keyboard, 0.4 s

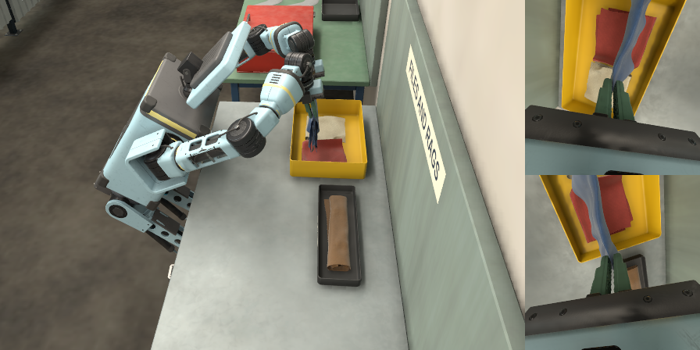R 150 1023 1505, 26 96 3, 96 -26 -10, 6. L 163 1025 1631, 25 96 -9, -96 25 7, 5. Base. Camera 1276, -2 65 76, 100 3 0

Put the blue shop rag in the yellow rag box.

L> z2 B 15 46 0.0
